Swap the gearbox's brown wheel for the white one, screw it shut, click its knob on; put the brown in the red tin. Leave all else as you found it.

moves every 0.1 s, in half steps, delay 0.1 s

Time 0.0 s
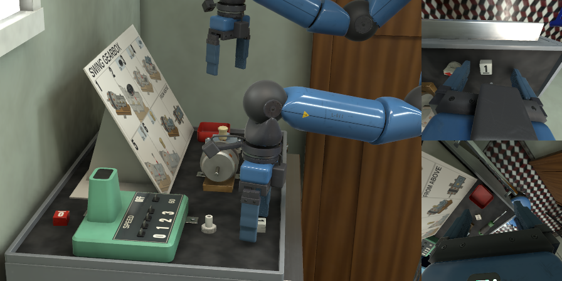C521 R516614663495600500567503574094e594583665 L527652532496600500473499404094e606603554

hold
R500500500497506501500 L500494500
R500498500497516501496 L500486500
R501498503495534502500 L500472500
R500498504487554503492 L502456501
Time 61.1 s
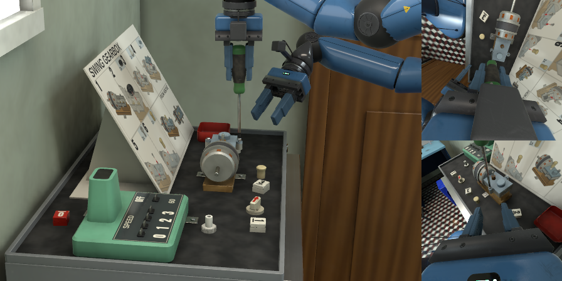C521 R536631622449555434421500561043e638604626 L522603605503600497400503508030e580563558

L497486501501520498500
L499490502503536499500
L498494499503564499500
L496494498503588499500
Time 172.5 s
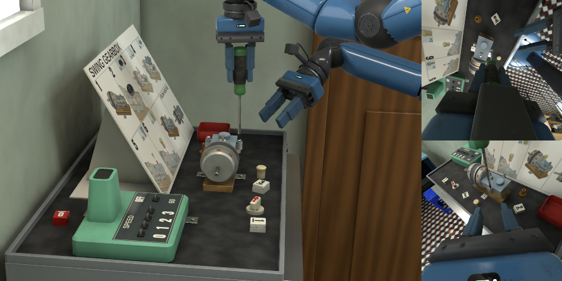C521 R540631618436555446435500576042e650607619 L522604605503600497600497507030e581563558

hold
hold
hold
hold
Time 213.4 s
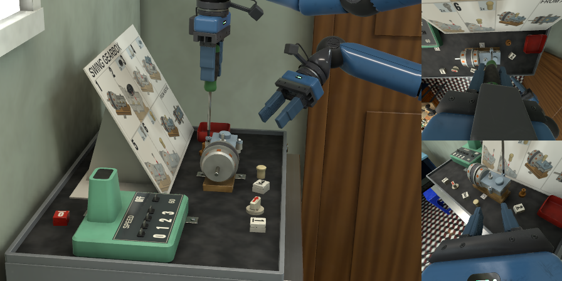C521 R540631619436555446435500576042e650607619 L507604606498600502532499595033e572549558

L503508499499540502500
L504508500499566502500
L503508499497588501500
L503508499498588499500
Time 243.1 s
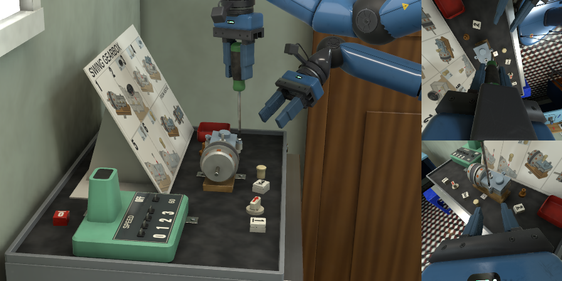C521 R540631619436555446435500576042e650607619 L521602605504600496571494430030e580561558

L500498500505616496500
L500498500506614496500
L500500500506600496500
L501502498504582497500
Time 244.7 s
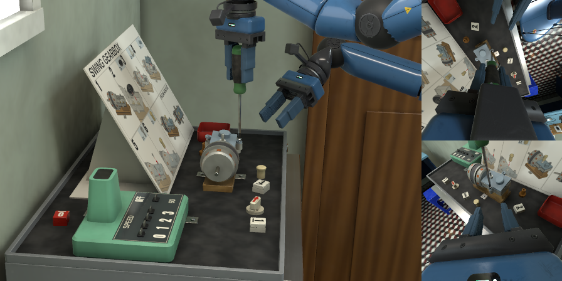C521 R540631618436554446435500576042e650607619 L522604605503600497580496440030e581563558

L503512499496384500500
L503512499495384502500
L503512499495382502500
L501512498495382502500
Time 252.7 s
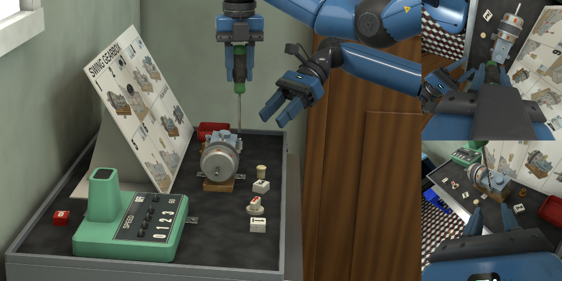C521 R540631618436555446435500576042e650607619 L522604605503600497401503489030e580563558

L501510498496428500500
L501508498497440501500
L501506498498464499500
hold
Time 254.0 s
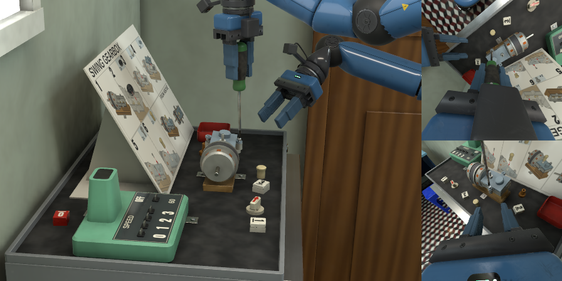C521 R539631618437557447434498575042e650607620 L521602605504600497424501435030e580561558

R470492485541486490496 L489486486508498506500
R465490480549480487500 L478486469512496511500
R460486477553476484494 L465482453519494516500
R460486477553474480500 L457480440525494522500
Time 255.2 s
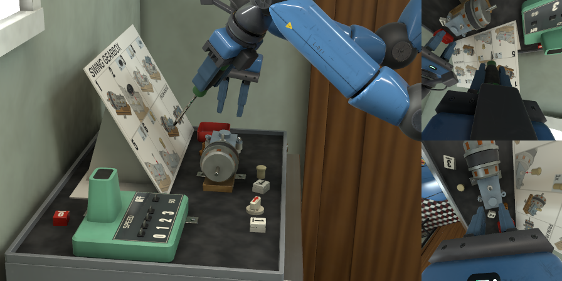C521 R517622607487599506402487512032e602585610 L503595564451576542435501424030e594593523

R499498502 L502504461512494517500
L501502485
L501502498501500503500
hold
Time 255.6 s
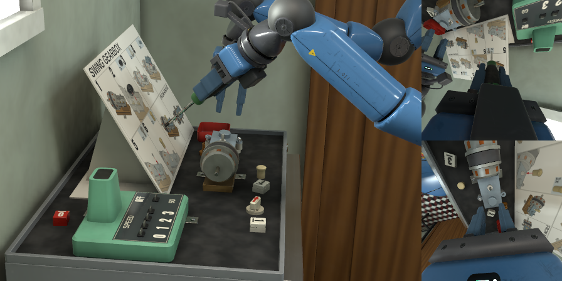C521 R516622606489599508401489510032e600583609 L504596557442567546438500421030e604599516

hold
hold
L501498498
hold
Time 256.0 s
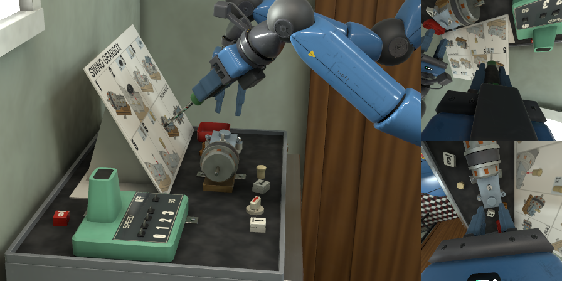C521 R516622607489599508401489510032e600583609 L503596557442567546438500422030e604599516

hold
hold
hold
L500500500
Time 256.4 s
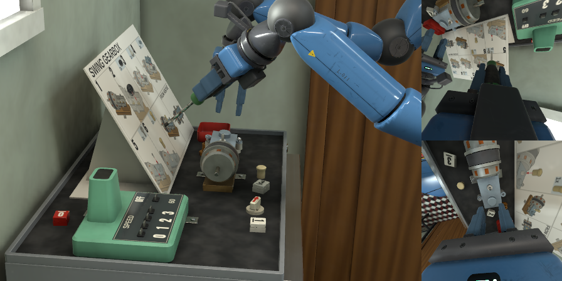C521 R516622607489599508401488510032e600583609 L503596557442567546438500422030e604599516

L500500500
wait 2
R500504500
R499512502499500502500
R499524502
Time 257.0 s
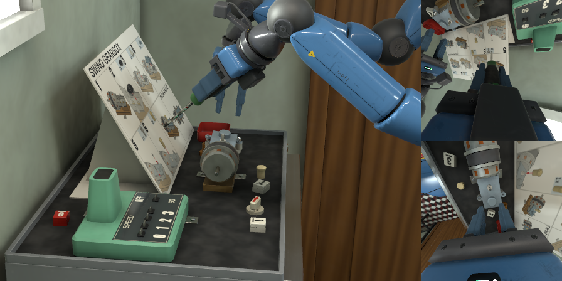C521 R516622607489599508401488510032e600583609 L503596557442567546438500422030e604599516

R499534502499500502500
R496534503498498504500
R496532503
R498528504
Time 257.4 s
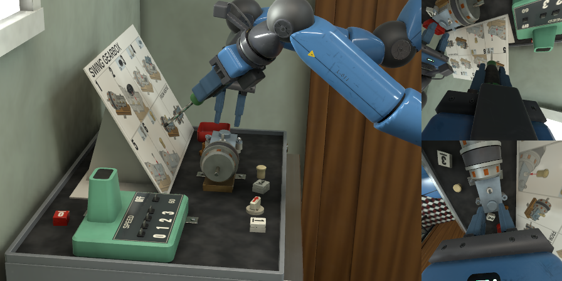C521 R515629607487599506401487510032e601585610 L503597557442567546438500422030e604599516

R499522502
R497518501
R498514499
R500508500
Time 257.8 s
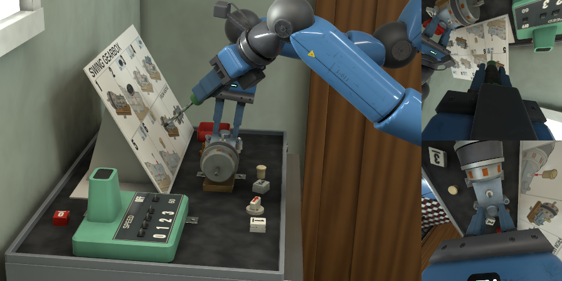C521 R515634607487599506401487510032e602585610 L503596557442567546438500422030e604599516

R500504500
hold
hold
R500500500499500502468
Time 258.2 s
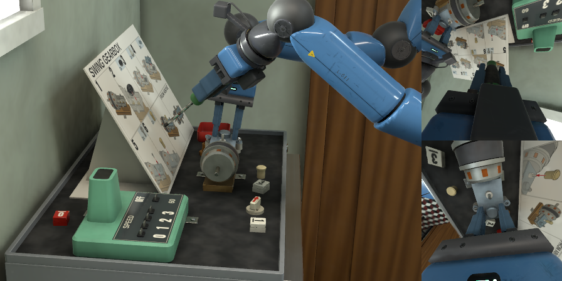C521 R515636607487599506401487510032e602585610 L503596557442567546438500422030e604599516

hold
R502500501500500500500
hold
hold
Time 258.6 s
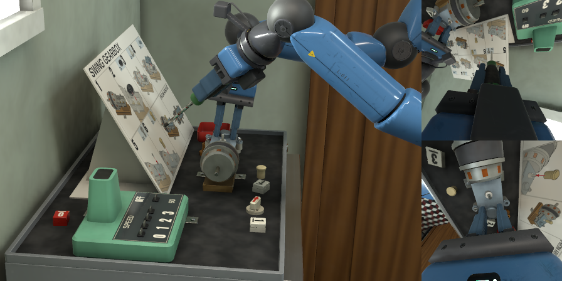C521 R515636607487599506401486510025e602585610 L503596557442567546438500422030e604599516

hold
R500500500
R500500500499500497500
R500498500498500495500
R500496500496500494500
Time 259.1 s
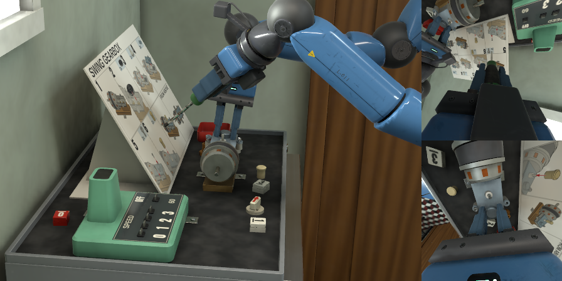C521 R515636607488599506401487510025e601585610 L503596557442567546438500422030e604599516

R500496500496500494500
R500496500496500494500
R500494500496500494500
R502494501496500494500
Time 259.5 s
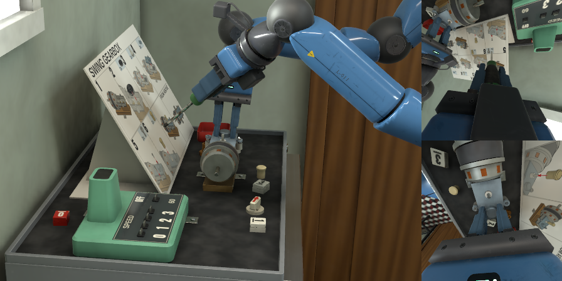C521 R514636608493600503401492510025e599582611 L503597557442567546438500422030e604599516

R500496500496500494500
R500498500497500492500
R500496500496502494500
R500496500
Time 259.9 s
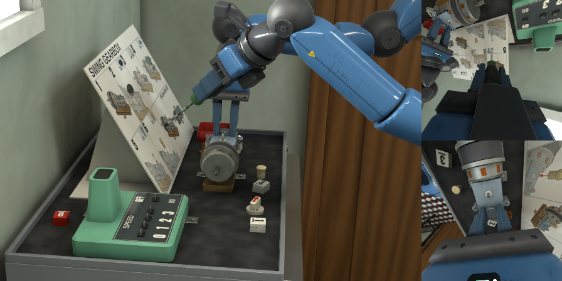C521 R515635608498600501401498510025e595579611 L503596557442567546438500422030e604599516

hold
hold
hold
hold
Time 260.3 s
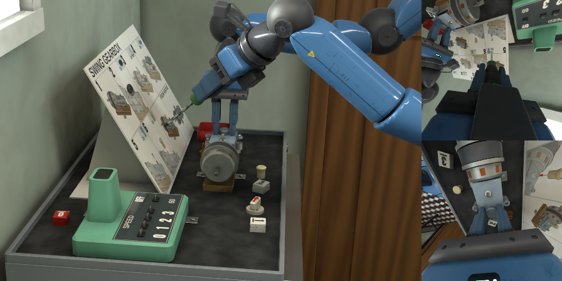C521 R514635608499600500401500511025e595578611 L503597557442567546438500422030e604599516

hold
R500498500
R500496500
R500492500
R502490501
R503484499
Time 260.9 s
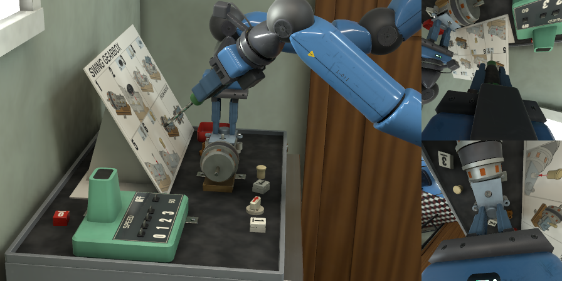C521 R514634608499600500401500511025e595578612 L503597557442567546438500422030e604599516

R503480499
R504476500
R508474502
R524482506
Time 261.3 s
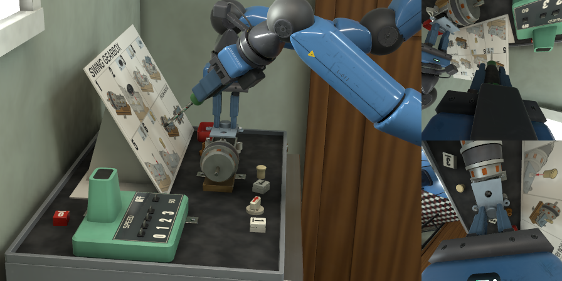C521 R515630608499600500401499511025e595579611 L503597557442567546438500422030e604599516

R542496510
R560512515
R574522517
R575530520
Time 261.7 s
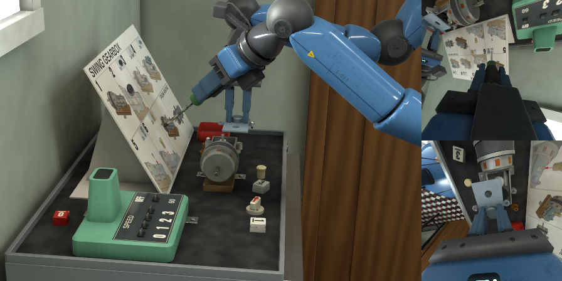C521 R523629610499600500401499511025e602586613 L503597557442567546438500422030e604599516

R566534520
R550536521
R532536521501498498500
R512534520
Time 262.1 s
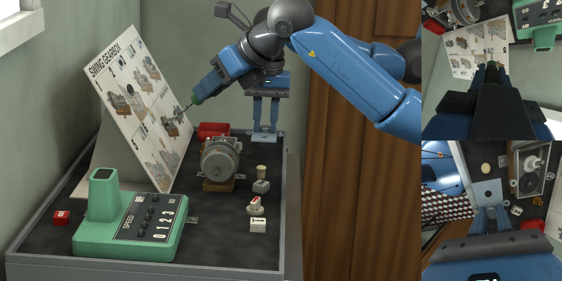C521 R538636614499600500401499511025e616596615 L503596557442567546438500422030e604599516

R497534519
R488534519
R486532515
R490528511
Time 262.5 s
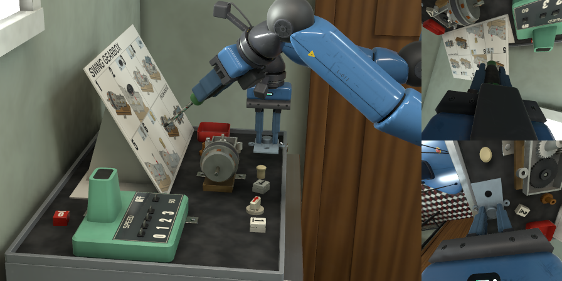C521 R538644619500600500401500510025e617596616 L503597557442567546438500422030e604599516

R494524508
R495522504
R499520502
R500514500
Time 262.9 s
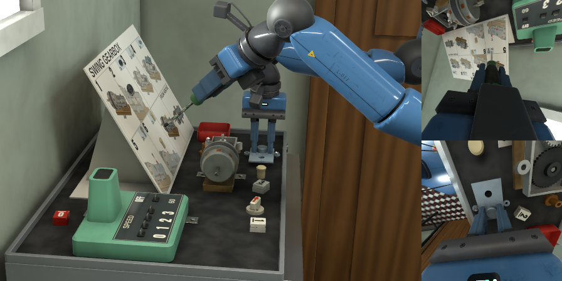C521 R536650620500600500401500510025e616595617 L503597557442567546438500422030e604599516

R500508500
hold
R503504499500500500510
R503504499498500499507
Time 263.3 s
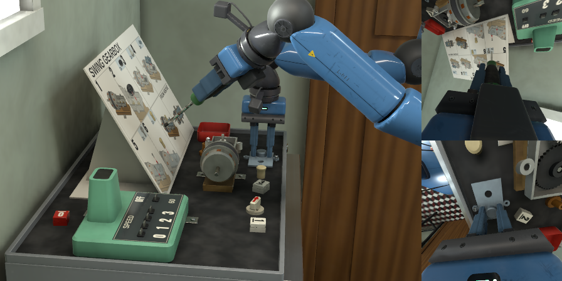C521 R536652621500600500401500510025e616596617 L503596557442567546438500422030e604599516

hold
hold
R500502500
hold
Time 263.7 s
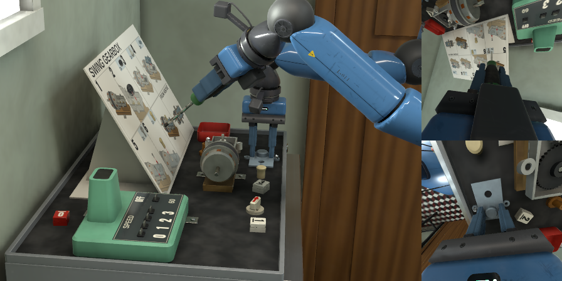C521 R536652620500600500401500510032e616596617 L503596557442567546438500422030e604599516

hold
hold
R500498500 L500500504494506504500
R500492500 L501500507484516510500
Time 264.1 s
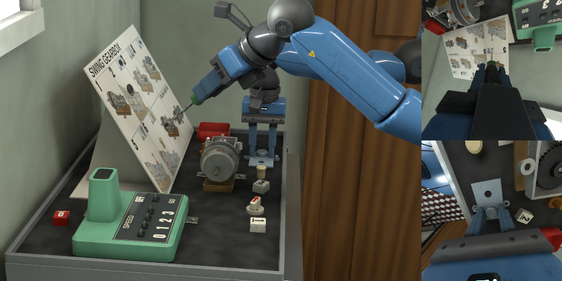C521 R536652620500600499401500510032e616595617 L503596557442567546437499422030e604599516

R500482500 L500500513469532516500
R502474501499502502500 L502502519458546521500
R503472499497506505500 L502502523449556526500
R503472499491510509500 L501500525445562528500
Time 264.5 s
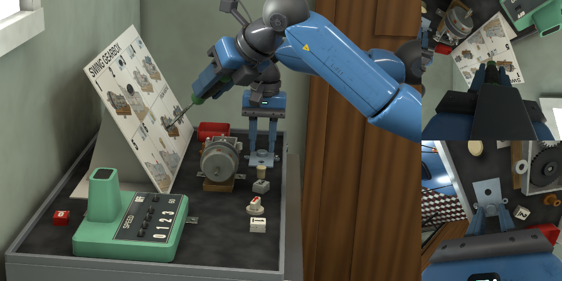C521 R536648620499600499401499511032e616596617 L503597560445571544421471447030e602598518

R503472499483516516500 L504502527445566528500
R505476496477524522504 L503502524448568527500
R506478496469530527500 L503502526449570526500
R506478496461534527506 L503500524449570526500
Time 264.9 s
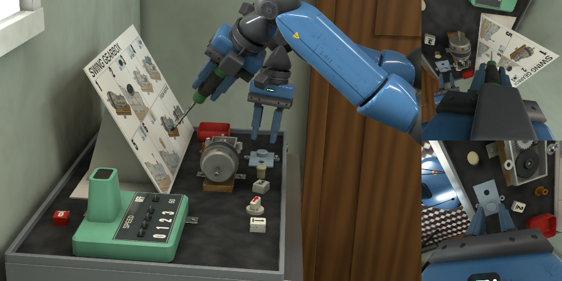C521 R537642620484598486405488527032e623599619 L504598566450577540418443509030e598596522

R506476496459534528500 L503502524450570524500
R507476495457532527508 L503502526452572523500
R507476495454532524500 L503502526453574521500
R506476496451530522510 L502500523453576521500
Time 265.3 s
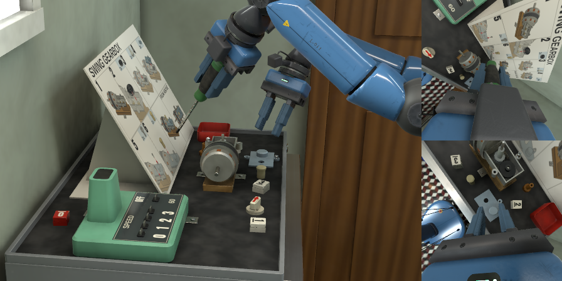C521 R538637619458583464419483556032e637604621 L504599572457583535451446568030e594592526

R506476496452526520500 L501500525456576520500
R507476499453522517500 L501502525459576519500
R504482500464516513500 L503502524460578518500
R503490499478508507500 L503502524460580518500
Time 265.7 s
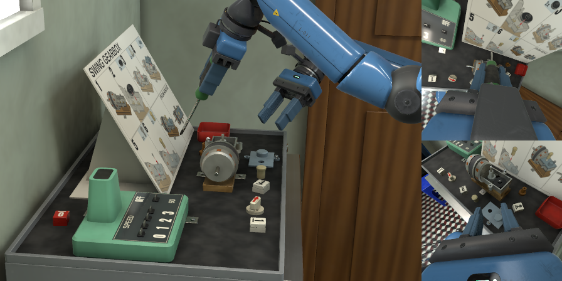C521 R540632619441562449432495573042e648607620 L504599577462587531501467594030e590588531

R503494499489504504500 L502502523461580516500
L503502526461582514500
L503500526464582513500
L503500524467582512500
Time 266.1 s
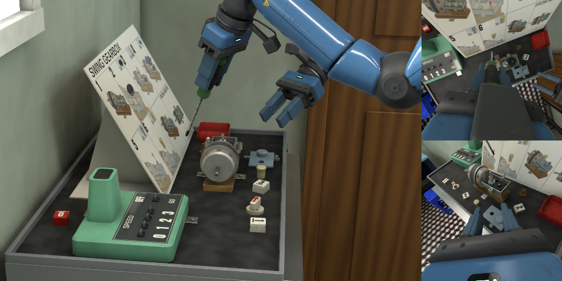C521 R540631619436554446435500576042e651607619 L505600583469592524566502575030e586584536

L503500524468584511500
L501500525469586509500
L503500526471586508500
L503500524473586509500
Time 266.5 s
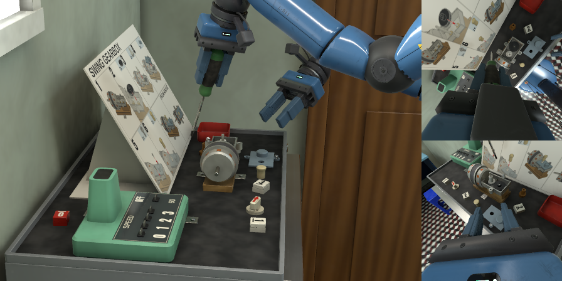C521 R540631619436554446435500576042e651607619 L505600588476595520595519525030e583578541

L502500523474586507500
L503500524475586505500
L503500524478588504500
L502500523479588503500
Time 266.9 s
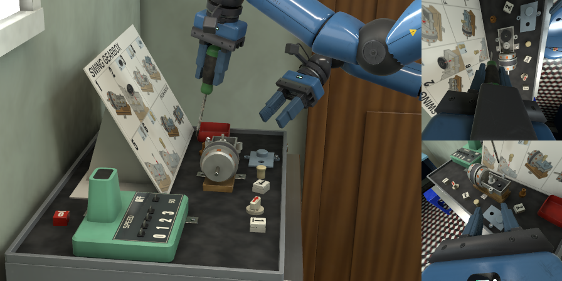C521 R540631618436554446435500576042e651607619 L506601593483597514587522456030e580572546

L501500525479588501500
L503500526482588500500
L503500524486588497500
L503500524486588497500
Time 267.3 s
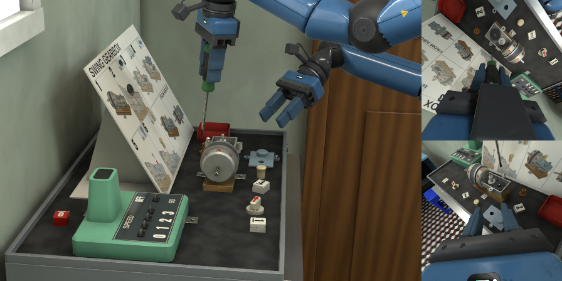C521 R540631619436554446435500576042e651607619 L506601600491599507531510405030e577563552

L503500524487586495500
L503498521489580495500
L502498514495560497500
L502498510496536498500
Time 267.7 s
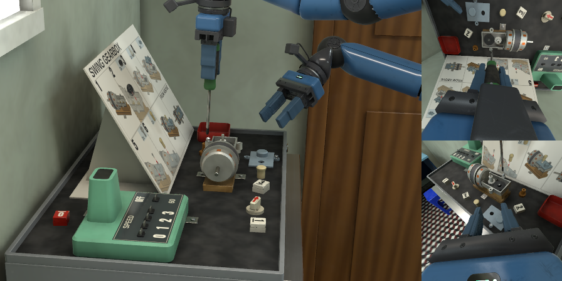C521 R540631619436554446435500576042e651607619 L506602605497600502470501405030e573552557

L500498504498518499500
hold
hold
hold
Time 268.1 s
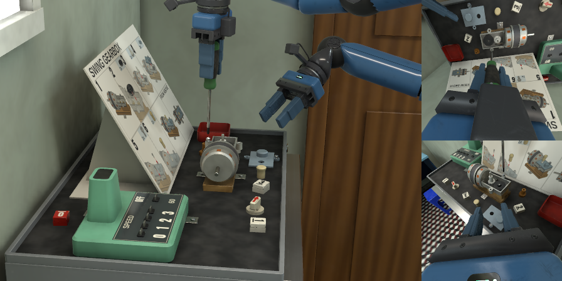C521 R540631619436554446435500576042e651607619 L506602606498600501458500409030e572549558

hold
L502504501
L502508501
L503508499
L501506498
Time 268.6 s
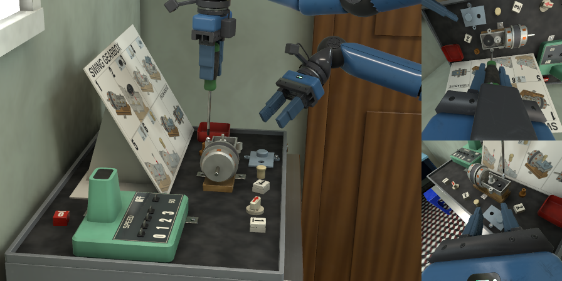C521 R540631619436554446435500576042e651607619 L507603606498600501459500409030e573549558

L501508498
L503510499500496500500
L504510497501480498500
L504512497501458498500
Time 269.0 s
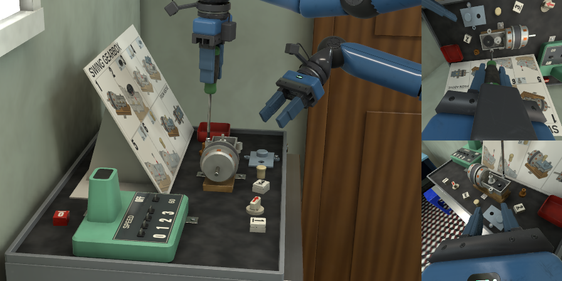C521 R540631618436554446435500576042e651607619 L507604605498600501460500408030e573550558

L504514497501428498500
L504514497500402496500
L503514499500390496500
L503514499500386496500
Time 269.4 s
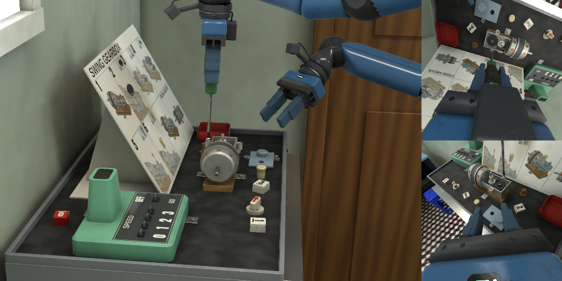C521 R540630618436554446435500576042e651607619 L507604605497600502500502400030e573551558

L504514497502384496500
L504514497502384496500
L504514497502384496500
L503514499502384496500
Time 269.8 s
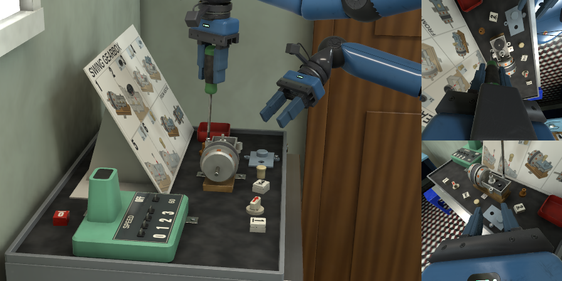C521 R540631618436554446435500576042e651607619 L507604605497600502583503445030e573551558

L503514499500384496500
L501512498503382495500
L502512496503382495500
L501512498502384496500
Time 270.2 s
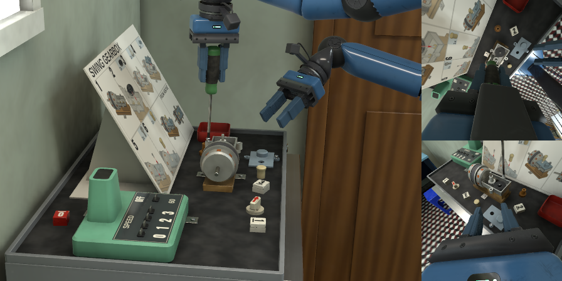C521 R540631618436554446435500576042e651607619 L507604606497600502595502530030e573551558

L503512499500384496500
L501512498502382496500
L502512496502384496500
L502512496502384496500
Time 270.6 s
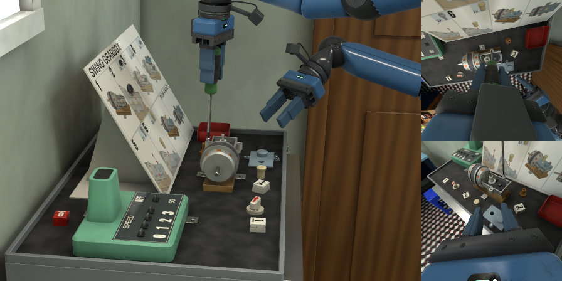C521 R540631618436554446435500576042e651607619 L507604606497600502536500593030e573551558

L502512496502384496500
L502512496502384496500
L502512496502384496500
L502512496502386496500
